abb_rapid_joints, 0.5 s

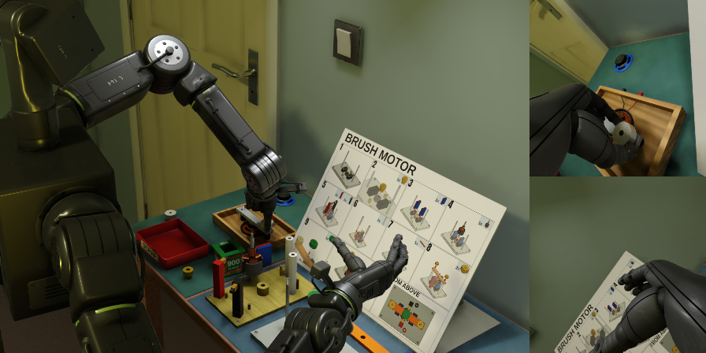R joints -6 53 -3 125 30 -6 119, 505 -221 249, 42 89 16, 90 -43 1, 81, tips 13 -10 103, 18 89 104, 3 90 105, -11 90 102, -24 88 86. L joints 106 23 -136 97 75 -78 143, 539 206 54, 0 1 -100, -39 -92 -1, 15, tips 13 -21 104, 13 -58 105, 6 -38 53, -8 -35 47, -18 -35 43. Torso joints 671. Base. Camera -99 -1059 884, 40 80 -45, 90 -45 0
T_ROB_R: MoveAbsJ [-5.9,52.8,-2.9,124.7,29.7,-5.6,118.9], vmax, fine, tool0;
T_ROB_R: g_MoveTo 80.6;
T_ROB_R: Set_thumb [12.5,-10.3,103.3];
T_ROB_R: Set_index [17.8,89.0,104.3];
T_ROB_R: Set_middle [3.3,89.6,105.3];
T_ROB_R: Set_ring [-10.6,89.9,102.2];
T_ROB_R: Set_little [-23.6,87.9,85.8];
T_ROB_L: MoveAbsJ [106.5,22.8,-136.1,96.5,75.5,-77.7,142.9], vmax, fine, tool0;
T_ROB_L: g_MoveTo 15.0;
T_ROB_L: Set_thumb [13.2,-20.5,104.5];
T_ROB_L: Set_index [12.8,-58.1,105.5];
T_ROB_L: Set_middle [5.6,-38.1,52.8];
T_ROB_L: Set_ring [-8.4,-35.1,47.3];
T_ROB_L: Set_little [-18.4,-35.2,43.1];
Set_torso [671.3];
Set_base [0.0,0.0,0.0];

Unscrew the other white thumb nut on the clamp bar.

T_ROB_R: MoveAbsJ [-5.8,52.8,-2.8,124.8,29.8,-5.7,118.9], vmax, fine, tool0;
T_ROB_L: MoveAbsJ [106.1,42.9,-133.6,110.8,44.4,-53.6,100.6], vmax, fine, tool0;
T_ROB_L: g_MoveTo 21.6;
T_ROB_L: Set_thumb [13.2,-15.5,104.5];
T_ROB_L: Set_index [12.8,-63.2,105.5];
T_ROB_L: Set_middle [5.7,-36.8,60.8];
T_ROB_L: Set_ring [-8.4,-34.0,53.7];
T_ROB_L: Set_little [-18.5,-34.3,47.5];
Set_torso [670.4];
